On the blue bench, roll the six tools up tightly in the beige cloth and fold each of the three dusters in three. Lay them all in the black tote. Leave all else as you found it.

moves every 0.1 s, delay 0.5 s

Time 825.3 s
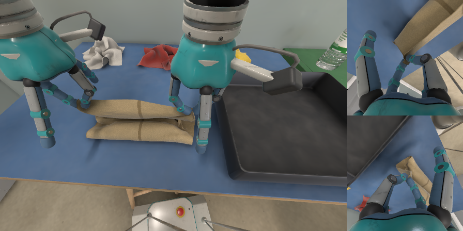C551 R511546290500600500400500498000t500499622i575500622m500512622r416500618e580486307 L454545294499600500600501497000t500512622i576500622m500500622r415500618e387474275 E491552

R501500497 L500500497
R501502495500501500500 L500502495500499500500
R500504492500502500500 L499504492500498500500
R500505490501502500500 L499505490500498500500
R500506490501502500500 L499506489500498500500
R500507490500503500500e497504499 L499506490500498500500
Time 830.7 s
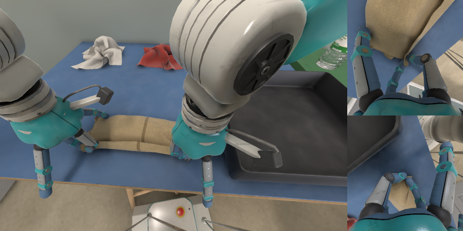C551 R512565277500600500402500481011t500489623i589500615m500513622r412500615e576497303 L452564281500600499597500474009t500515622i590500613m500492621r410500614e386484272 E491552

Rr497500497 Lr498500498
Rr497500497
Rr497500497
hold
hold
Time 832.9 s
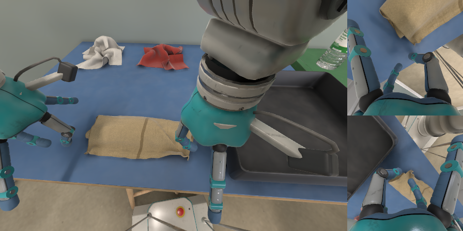C551 R515551276500600500400500508022t500482623i596500609m500517623r408500612e580492305 L444553279500600500599500510023t500518623i596500609m500482623r404500609e377477265 E491552

hold
hold
hold
E504508
E515529
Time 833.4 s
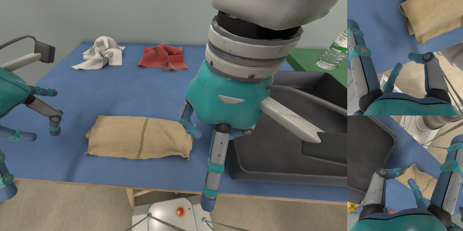C551 R516546277500600500402500521022t500482623i596500609m500517623r408500612e582490305 L442549280500600499596500528023t500518623i596500609m500482623r404500609e375474264 E491552

E527554
E533566
E528556
hold
R500498500
hold
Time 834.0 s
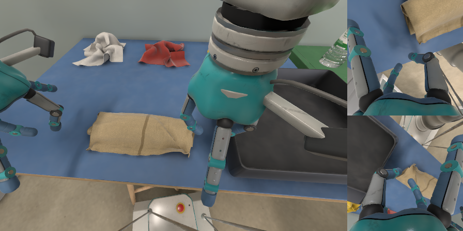C552 R516546277500600500402500521022t500482623i596500609m500517623r408500612e582490305 L442548281500600499596500527023t500518623i596500609m500482623r404500609e375474265 E493556

hold
R500499499
hold
hold
hold
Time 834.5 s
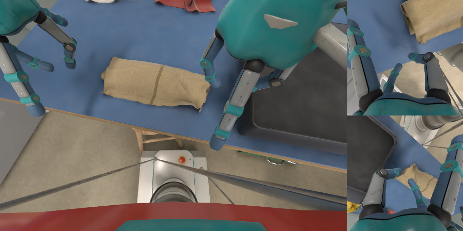C569 R515542281500600500406500534022t500482623i596500609m500517623r408500612e585486299 L443544295500600499599500514023t500518623i596500609m500482623r404500609e374470288 E500569

R499499499 L499499499500499500500 B500500498
R499499500 L499499498 B500500495
R499499500 L498499498 B500500492
R499499500500499500500 L498499498 B500500489
R498498499 L498498497500499500500 B500500487
R497498499500498500500 L497498496500498500500 B500499486
R496499501500498500500 L496499495500498500500 B500498485
R496499501500498500500 L495499495500498500500 B500498484
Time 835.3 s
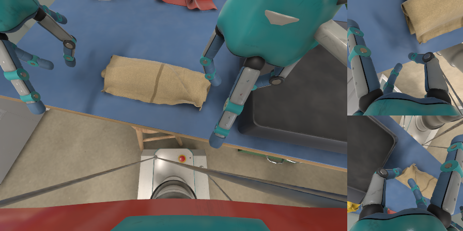C569 R515542282500600500406500535022t500482623i596500609m500517623r408500612e585486299 L443544295500600499599500514023t500518623i596500609m500482623r404500609e374469289 E500569

R495499500500497500500 L494499494501497500500 B500497484
R495498501500497500500 L494498494501497500500 B500496483
R495498501500497500500 L494498493500497500500 B500496482
R495499501500497500500 L494499493500497500500 B500495483
R494499501500497500500 L494499493500497500500 B500494483
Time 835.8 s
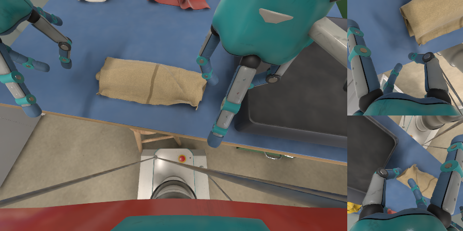C568 R520542282500600500406500533022t500482623i596500609m500517623r408500612e590486298 L447544294500600499599500516023t500518623i596500609m500482623r404500609e379470288 E500569

R494499501501497500500 L493499492500497500500 B500494484
R495499500501497500500 L494499493500497500500 B499493485
R495499500500497500500 L495499493500496500500 B499492486
R495498500500497500500 L495498492500497500500 B500492485
R496498501500497500500 L495498494500498500500 B500491488
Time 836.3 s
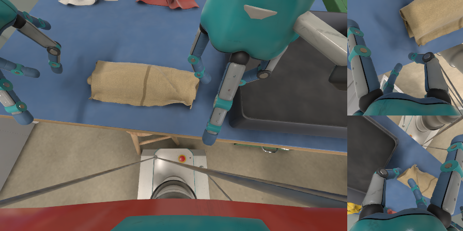C568 R517542283500600499404501528022t500482623i596500609m500517623r408500612e587485299 L444544291500600500598500522023t500518623i596500609m500482623r404500609e375469285 E500569

R496499501500497500500 L495499495500498500500 B499490491
R496499499500498500500 L496499494500497500500 B499490493
R501498498500500500500 L501498499500500500500 B500500501
L502498502
R501499501 L501499502
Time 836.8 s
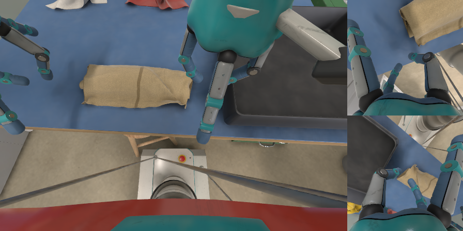C569 R513541282501600500402500521022t500482623i596500609m500517623r408500612e583484299 L439543286500600500596500528023t500518623i596500609m500482623r404500609e371468280 E500569

L499499499
hold
R500499500
hold
hold
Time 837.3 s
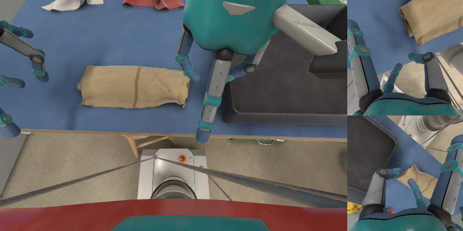C569 R513541283500600500402500519022t500482623i596500609m500517623r408500612e582484301 L438543285500600499595500530023t500518623i596500609m500482623r404500609e370468278 E500569

hold
hold
B500500500
hold
hold
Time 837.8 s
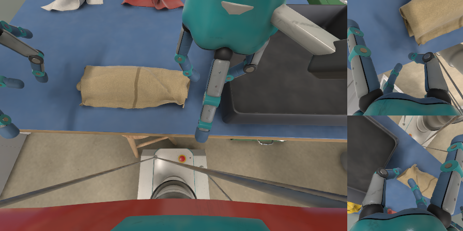C569 R512541283500600500402500519022t500482623i596500609m500517623r408500612e581484300 L438543284500600500595500530023t500518623i596500609m500482623r404500609e370468277 E500569

hold
hold
hold
hold
hold
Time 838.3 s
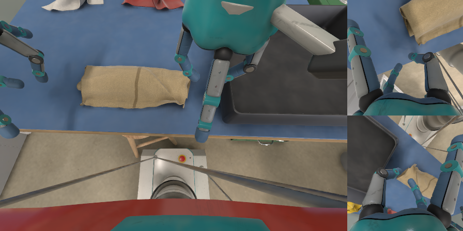C569 R512541283500600500402500519022t500482623i596500609m500517623r408500612e581484300 L438543284500600500595500530023t500518623i596500609m500482623r404500609e370468278 E500569

hold
hold
hold
hold
hold
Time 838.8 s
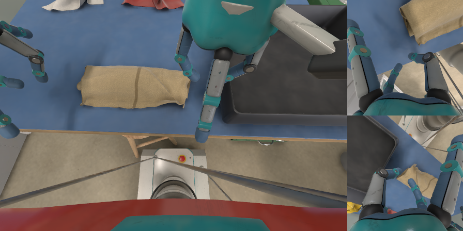C569 R512541283500600500402500519022t500482623i596500609m500517623r408500612e581484300 L438543284500600500595500530023t500518623i596500609m500482623r404500609e370468278 E500569

hold
hold
hold
hold
hold
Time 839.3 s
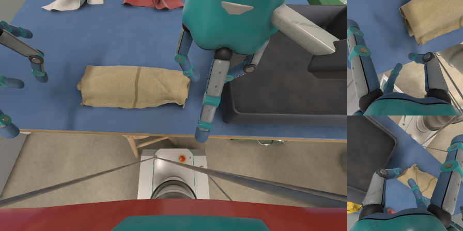C569 R512541283500600500402500519022t500482623i596500609m500517623r408500612e581484300 L438543284500600500595500530023t500518623i596500609m500482623r404500609e370468278 E500569

hold
hold
hold
hold
hold
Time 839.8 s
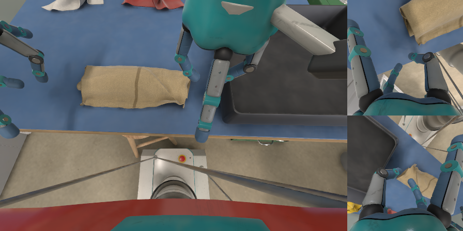C569 R512541283500600500402500519022t500482623i596500609m500517623r408500612e581484300 L438543284500600500595500530023t500518623i596500609m500482623r404500609e370468278 E500569

hold
hold
hold
hold
hold
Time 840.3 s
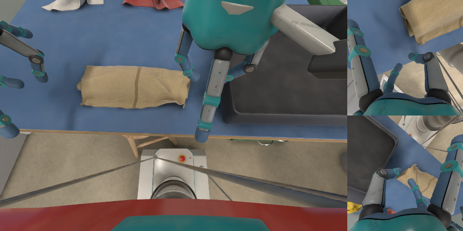C569 R512541283500600500402501519022t500482623i596500609m500517623r408500612e581484300 L438543284500600500595500530023t500518623i596500609m500482623r404500609e370468278 E500569

hold
hold
hold
hold
hold
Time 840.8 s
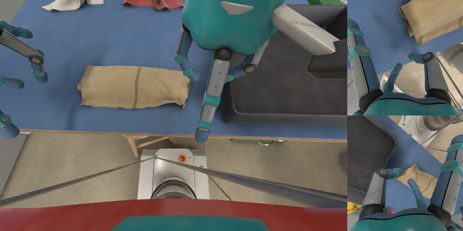C569 R512541283500600500402501519022t500482623i596500609m500517623r408500612e581484300 L438543284500600500595500530023t500518623i596500609m500482623r404500609e370468278 E500569

hold
hold
hold
hold
hold
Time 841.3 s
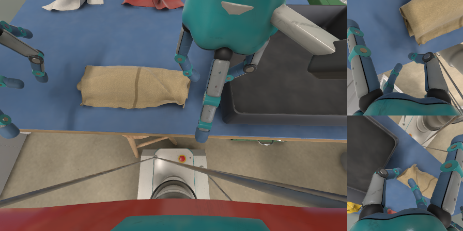C569 R512541283500600500402501519022t500482623i596500609m500517623r408500612e581484300 L438543284500600500595500530023t500518623i596500609m500482623r404500609e370468278 E500569

hold
hold
hold
hold
hold
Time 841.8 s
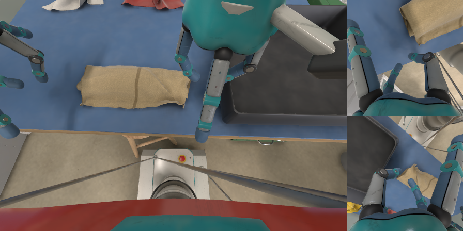C569 R512541283501600500402501519022t500482623i596500609m500517623r408500612e581484300 L438543284500600500595500530023t500518623i596500609m500482623r404500609e370468278 E500569

hold
hold
hold
hold
hold
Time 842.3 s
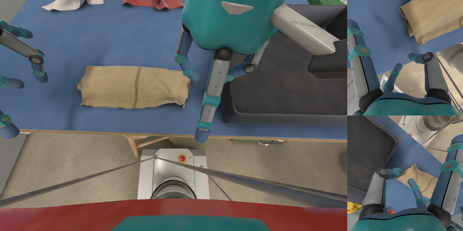C569 R512541283501600500402501519022t500482623i596500609m500517623r408500612e581484300 L438543284500600500595500530023t500518623i596500609m500482623r404500609e370468278 E500569

hold
hold
hold
hold
hold
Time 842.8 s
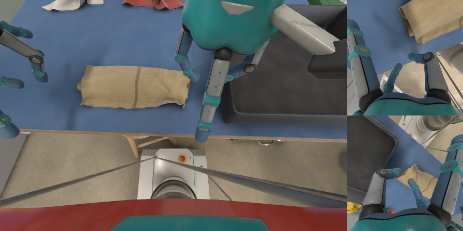C569 R512541283501600500402501519022t500482623i596500609m500517623r408500612e581484300 L438543284500600500595500530023t500518623i596500609m500482623r404500609e370468278 E500569

hold
R501499499500501500500 L501499501 B500500502
L502499501500501500500 B500500504
R501499499500501500500 L502499501 B500499507
L501499500500500500500 B500500500
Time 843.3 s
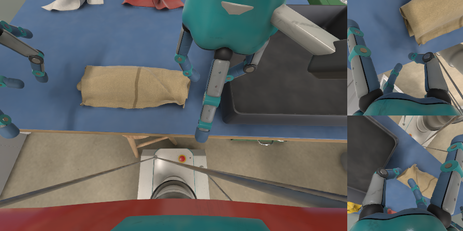C569 R512541283501600500402501519022t500482623i596500609m500517623r408500612e581484300 L438543284500600500595500530023t500518623i596500609m500482623r404500609e370468278 E500569

R501499499 L501499499
L501499499
E503495
E513475
E525450
